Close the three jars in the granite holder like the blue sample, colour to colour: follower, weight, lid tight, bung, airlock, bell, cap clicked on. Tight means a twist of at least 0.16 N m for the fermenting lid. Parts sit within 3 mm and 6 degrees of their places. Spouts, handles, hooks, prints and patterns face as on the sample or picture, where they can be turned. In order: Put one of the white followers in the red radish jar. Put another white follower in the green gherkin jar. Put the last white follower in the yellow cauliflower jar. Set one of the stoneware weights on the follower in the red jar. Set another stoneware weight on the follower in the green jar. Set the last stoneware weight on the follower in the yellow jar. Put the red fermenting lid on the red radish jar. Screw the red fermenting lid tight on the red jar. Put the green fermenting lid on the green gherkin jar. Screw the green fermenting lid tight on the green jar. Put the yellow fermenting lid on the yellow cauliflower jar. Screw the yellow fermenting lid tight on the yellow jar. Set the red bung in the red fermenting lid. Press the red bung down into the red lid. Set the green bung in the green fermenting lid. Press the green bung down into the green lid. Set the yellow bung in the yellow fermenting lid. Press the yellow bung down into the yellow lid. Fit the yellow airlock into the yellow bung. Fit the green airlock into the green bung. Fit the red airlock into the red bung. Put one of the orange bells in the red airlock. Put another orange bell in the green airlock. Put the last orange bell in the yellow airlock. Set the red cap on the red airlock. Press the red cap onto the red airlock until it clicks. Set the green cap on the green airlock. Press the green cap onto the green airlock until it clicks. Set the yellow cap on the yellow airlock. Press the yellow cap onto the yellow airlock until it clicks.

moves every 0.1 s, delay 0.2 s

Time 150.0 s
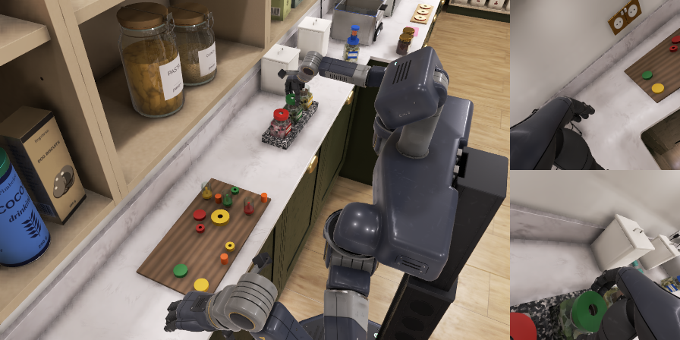C543 R537727603501600500456500590068t515505624i524588625m506588625r490540563l478540556e621675544 L474696347500600500590500456096t515512623i521394624m504394625r487393622l472396602e537705310

R501500500500461500500
R501500499500461500500r500500501l500500501e488517503
R501499499500459500500
R500499499500457500500
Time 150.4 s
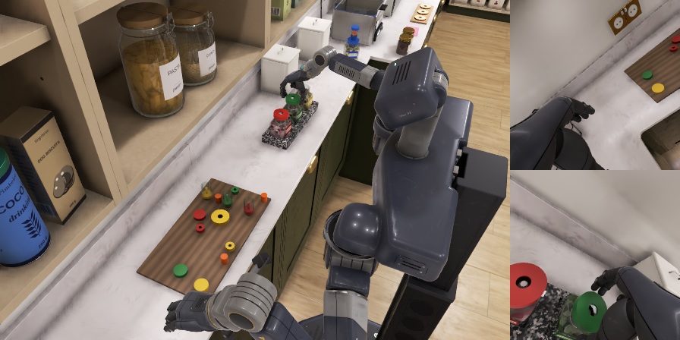C543 R537727603500600499413501549068t515505624i524588625m506588625r490540565l478540558e620684544 L474696347500600500590500456096t515512623i521394624m504394625r487393622l472396602e537705310

R500500499501461500500l501499501
R500500499501468500500t500502500i500497500m500498500
R501499499500481500500t500505500i500494500m500495500
R502498499500493500500m500495500
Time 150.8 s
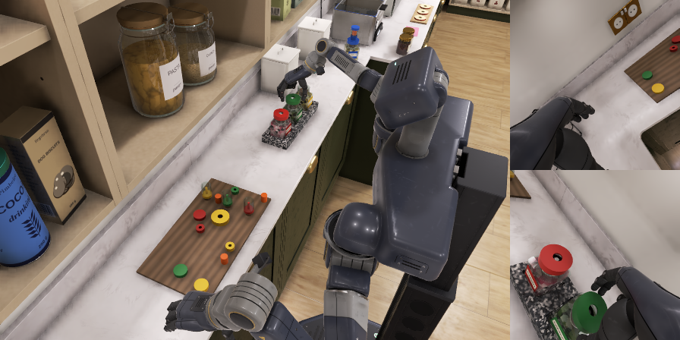C543 R537727603500600500400500491068t515505624i524588625m506588625r490540566l479539559e605684547 L474696347500600500590500456096t515512623i521394624m504394625r487393622l472396602e537705310

Rt500505500i500494500m500495500
Rt500504500i500495500m500495500
Rt500504500i500495500m500495500
Rt500501500i499499500m500499500
